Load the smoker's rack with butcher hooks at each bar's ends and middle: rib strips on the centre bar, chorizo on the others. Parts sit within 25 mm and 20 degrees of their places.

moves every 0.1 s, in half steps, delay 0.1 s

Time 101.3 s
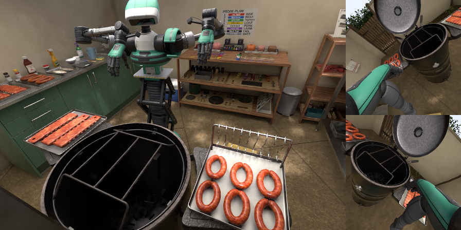C535 R425581481500600501470501405096t515488623i521606624m504606625r487607622l472604602e356542544 L534571482500600500530500595096t515512623i521394624m504394625r487393622l472396602e573553577

hold
B502503499
B506510495
B511519490
L507504492 B517529485
B523538480
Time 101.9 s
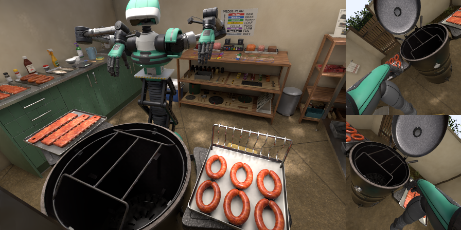C535 R426581478501600500468500405096t515488623i521606624m504606625r487607622l472604602e358542542 L535570477500600500532500595096t515512623i521394624m504394625r487393622l472396602e576553572

B528546476
B531552474
B534556471
B536558470
B536558469
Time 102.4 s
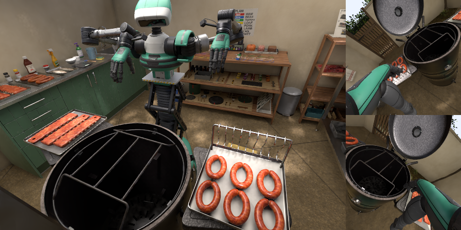C535 R436581457500600500459500409096t515488623i521606624m504606625r487607622l472604602e373542528 L545571445500600500541500591096t515512623i521394624m504394625r487393622l472396602e592553539

B535557470
B534555471
B531551474
B527544477
B522536482
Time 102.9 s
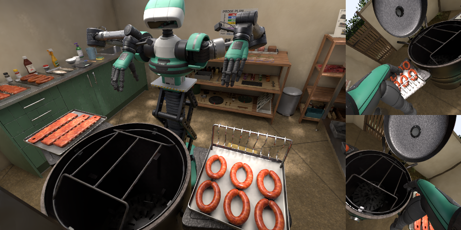C535 R445582430500600501450501414096t515488623i521606624m504606625r487607622l472604602e391542507 L552572406500600501551499586096t515512623i521394624m504394625r487393622l472396602e610553492

B516527486
B510518491
hold
hold
hold
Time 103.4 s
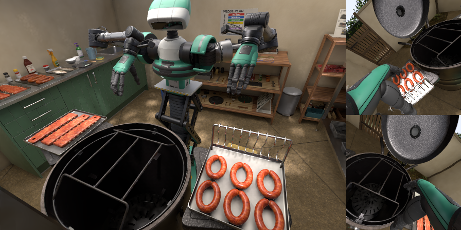C535 R447582423500600501447501415096t515488623i521606624m504606625r487607622l472604602e395542502 L553572396500600501553499585096t515512623i521394624m504394625r487393622l472396602e613553480

hold
hold
hold
hold
hold
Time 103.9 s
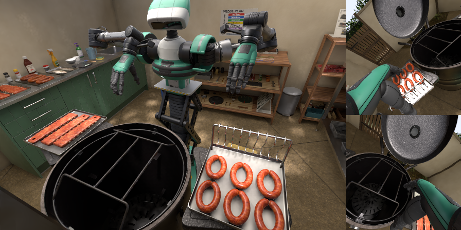C535 R446581424500600501447501415096t515488623i521606624m504606625r487607622l472604602e395542502 L552571397500600501553500585096t515512623i521394624m504394625r487393622l472396602e613553480

hold
hold
L499500498
L496504493502498503500
L490508487506496506500e500510479
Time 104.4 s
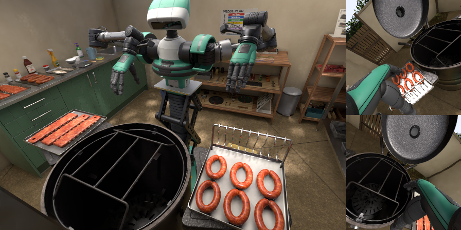C535 R446581424500600500447500415096t515488623i521606624m504606625r487607622l472604602e395542502 L552571397500600501553500585096t515512623i521394624m504394625r487393622l472396602e613553480

L480514481509494508500e499520462
L473518477511492512500e495522452
L465520472515490514500e493526444
L455524466518490515500e487524434
L444528463521488513500e481528423
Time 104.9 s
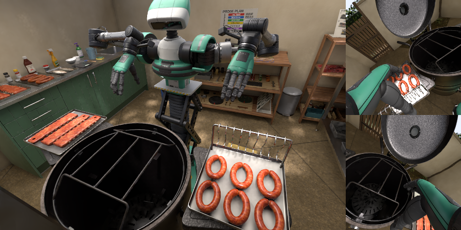C535 R446581424500600500447500415096t515488623i521606624m504606625r487607622l472604602e395542502 L545576392489599511547495588096t515512623i521394624m504394625r487393622l472396602e612558470

L434532462522486510500e472528415
L421534460523486508500e462522411
L411534461524484505500e453514407
L399534466523482500500
L392532470521482497500
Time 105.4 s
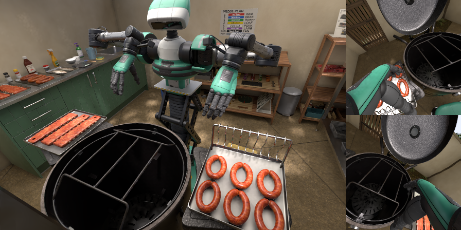C535 R446581424500600500447500415096t515488623i521606624m504606625r487607622l472604602e395542502 L525584383480593529536479591096t515512623i521394624m504394625r487393622l472396602e604564448

Re502500499 L388532474518480492500e422498413
L387526480514478488500e413488421
Re500500500 L387518484507478484500e406476429
L388520490503478482500e403470440
L393512495497476479500e399466450
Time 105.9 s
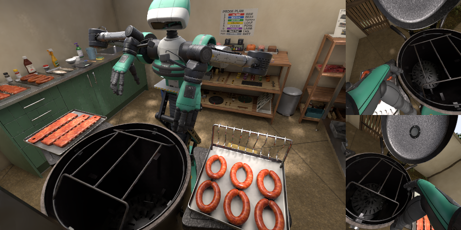C535 R446581424500600500447500415096t515488623i521606624m504606625r487607622l472604602e395542502 L496591377483591538516464592096t515512623i521394624m504394625r487393622l472396602e582563426

L401508497490474478500e398466459
L410502496485474478500e403460473
L419496496482476480500e407460482
L427490498479478484500e414460492
L437488499476480486500e423464498
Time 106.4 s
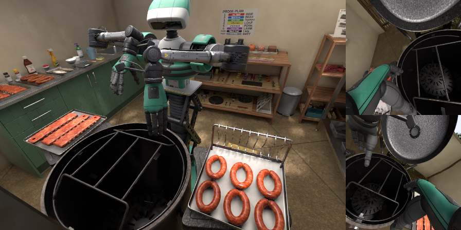C535 R446581424500600500447501415096t515488623i521606624m504606625r487607622l472604602e395542502 L472592375493597525489474596096t515512623i521394624m504394625r487393622l472396602e556553416

L448486498475480489500e432470502
L458484499477484492500e443472505
L465484499480486493500e451476507
L474486499484490496500e463480508
L482490501489494497500
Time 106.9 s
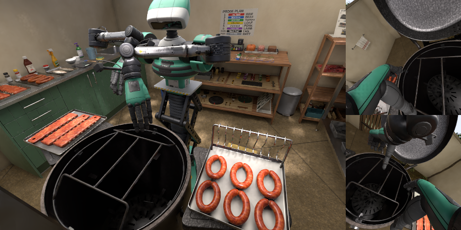C535 R446581424500600500447501415096t515488623i521606624m504606625r487607622l472604602e395542502 L460589374499600504473495596096t515512623i521394624m504394625r487393622l472396602e539545417

L491494501493496500500
hold
L500500500
hold
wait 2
R503502501501500497500
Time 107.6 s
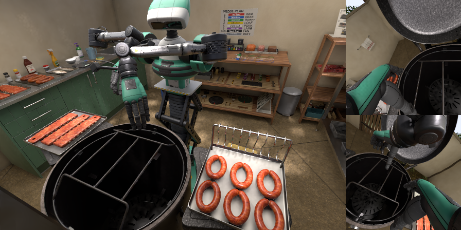C535 R446581424500600500447501415096t515488623i521606624m504606625r487607622l472604602e395542502 L459587374500600500470500595096t515512623i521394624m504394625r487393622l472396602e535543417

R508506502503498494500
R516512504504496486500e495506503
R525516507506494478500e492506507
R534520511506494471500e491508508
R543522514510494464500e490514506
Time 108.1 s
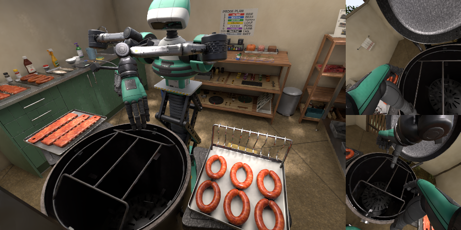C535 R451584425512599504450510414096t515488623i521606624m504606625r487607622l472604602e394543502 L459588374500600500470500595096t515512623i521394624m504394625r487393622l472396602e535543417

R553520516512492456500e486518508
R561516518513494446500e484520512
R568506521513496439500e483518514
R570494522514500432500e483522514
R571478519514504425500e480524518
